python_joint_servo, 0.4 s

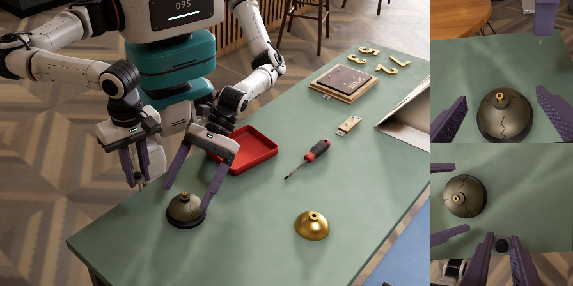R joints 99 53 -93 87 -85 94 -150, 513 -326 987, 1 1 -100, 5 -100 -1, 25. L joints 55 -5 -58 69 -128 54 -12, 554 -228 915, 30 -71 -64, -92 -38 -1, 104. Torso joints 366. Base. Camera 1235 -550 1677, -67 40 -63, 52 85 -1
right.servo_j([1.728, 0.926, -1.624, 1.510, -1.480, 1.633, -2.610])
right.gripper.move(0.025)
left.servo_j([0.957, -0.089, -1.012, 1.205, -2.229, 0.945, -0.211])
left.gripper.move(0.104)
torso.move(0.366)
base.move(0.000, 0.000, 0.000)

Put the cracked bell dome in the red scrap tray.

right.servo_j([1.724, 0.940, -1.617, 1.509, -1.483, 1.646, -1.939])
right.gripper.move(0.000)
left.servo_j([1.075, -0.181, -1.029, 1.066, -2.205, 1.085, -0.187])
left.gripper.move(0.047)
